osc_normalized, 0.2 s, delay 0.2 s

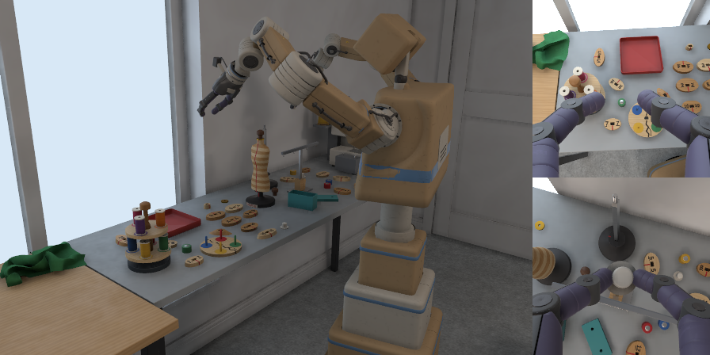R 556 -446 383, 53 0 -85, 0 -100 0, 14, tips 0 -14 146, 0 17 147. L 492 324 479, 68 -19 -71, -26 -97 0, 28, tips 0 22 146, 0 -22 147. Base. Camera -281 1521 721, 42 -86 -30, -90 -44 0

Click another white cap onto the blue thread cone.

[0.002, 0.001, -0.001, 0.000, 0.000, 0.000, 0.99, 0.000, 0.000, 0.000, 0.000, 0.000, 0.000, 0.002, 0.001, -0.001, 0.000, 0.000, 0.000, 0.55, 0.000, 0.000, 0.000, 0.000, 0.000, 0.000, -0.062, -0.385, -0.002]
